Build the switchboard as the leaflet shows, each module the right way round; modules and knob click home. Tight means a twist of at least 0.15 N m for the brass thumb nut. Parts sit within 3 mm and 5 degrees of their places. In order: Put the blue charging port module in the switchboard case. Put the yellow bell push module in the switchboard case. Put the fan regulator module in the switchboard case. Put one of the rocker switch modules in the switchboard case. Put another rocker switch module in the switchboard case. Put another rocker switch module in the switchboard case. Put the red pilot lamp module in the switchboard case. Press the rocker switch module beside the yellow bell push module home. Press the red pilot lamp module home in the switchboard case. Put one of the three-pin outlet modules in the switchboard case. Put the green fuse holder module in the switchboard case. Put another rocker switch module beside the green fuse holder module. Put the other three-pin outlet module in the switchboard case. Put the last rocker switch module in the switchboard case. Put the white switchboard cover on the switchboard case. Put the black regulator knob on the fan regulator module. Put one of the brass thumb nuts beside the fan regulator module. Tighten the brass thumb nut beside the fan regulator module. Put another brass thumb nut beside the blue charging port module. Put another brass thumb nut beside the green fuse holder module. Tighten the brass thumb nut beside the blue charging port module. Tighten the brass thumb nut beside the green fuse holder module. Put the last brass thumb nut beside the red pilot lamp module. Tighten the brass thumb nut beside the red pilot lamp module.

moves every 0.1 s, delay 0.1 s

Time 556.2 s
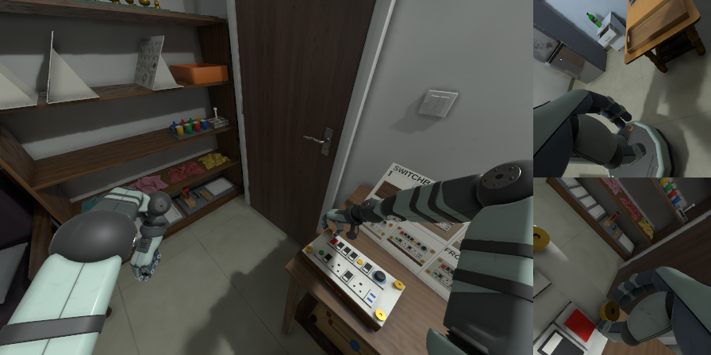C536 R558640360500600499423500564031t513518605i520561605m505561605r492534556e587543299 L412634319500600500524500597031t513483604i519439606m505439605r492466555e436557288

R500502498500438500500t500505500i500495500m500495500
R500500498500445500500i500495500m500495500
R500499498500467500500t499505500i500495500m500495500
Rt499504500i500499500m500499500
R500498497500499500500t500504500
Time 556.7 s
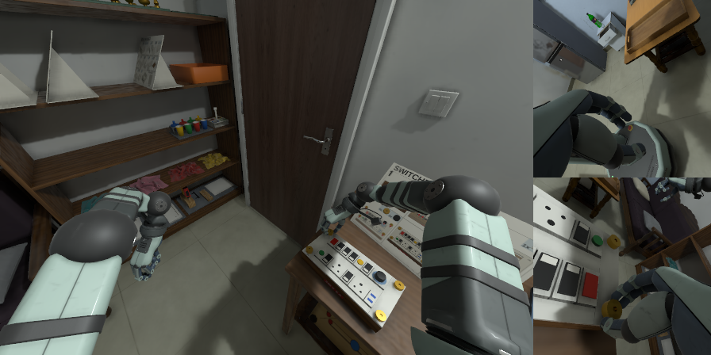C536 R558642360500600500401500485021t513523605i520557606m505556606r492534556e582555308 L412634318500600500524500597031t513483604i519439606m505439605r492466555e437557288

R500499497500508500500t500502500
R499499498500530500500t501504499i500496499m500495499
R498499498500551500500t501510497i499492498m500491497r500500498
R498499498500560500500t502516495i499489497m500489496
R499499498500562500500m500492497r500500497e509476478
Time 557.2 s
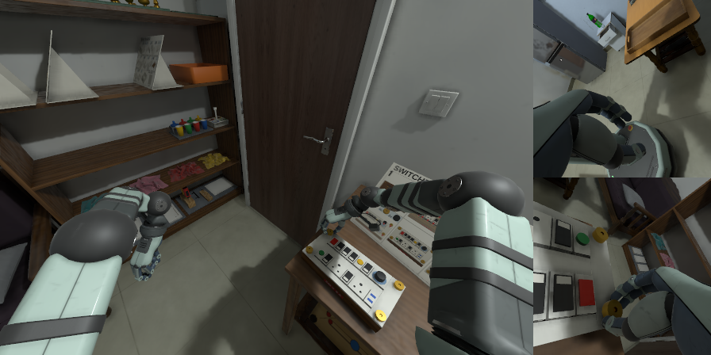C536 R558642360500600500406500535018t512525604i520555605m505555605r492534555e585545301 L412634318500600500524500597031t513483604i519439606m505439605r492466555e437557288

R499499498500562499500t504517495m500491497
R499499498499561499500r500500498
R499499498500557499500r500500498
R499499499500553499500r500500498
R499499499500552499500e456493518
